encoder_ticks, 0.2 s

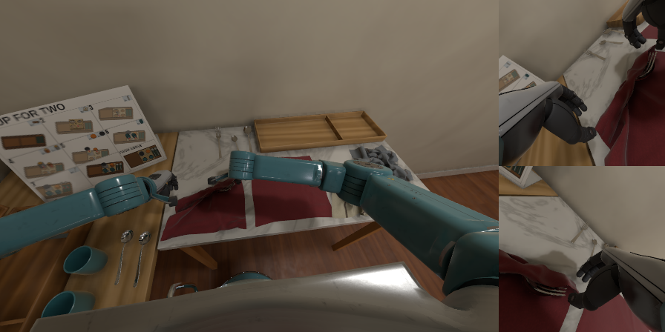R joints 58 15 -80 96 19 -85 77, 483 -10 879, -1 -1 -100, 100 0 -1, 35, tips 15 22 124, 21 72 126, 4 72 125. L joints 51 56 -74 129 23 -76 75, 420 210 908, 0 0 -100, -100 0 0, 35, tips 15 -22 124, 21 -72 125, 4 -72 126. Torso joints 354. Base. Camera 127 -10 1402, 60 -8 -79, -13 -99 0
2710,2217,1140,3140,2261,1082,2930,35,15,22,124,21,72,126,4,72,125,2632,2691,1209,3514,2312,1183,2898,35,15,-22,124,21,-72,125,4,-72,126,354,0,0,2048

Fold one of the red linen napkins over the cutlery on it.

2702,2218,1136,3133,2252,1093,2932,35,15,23,124,21,72,126,4,71,125,2632,2691,1209,3514,2312,1183,2899,36,15,-22,124,21,-72,125,4,-72,126,354,0,0,2048
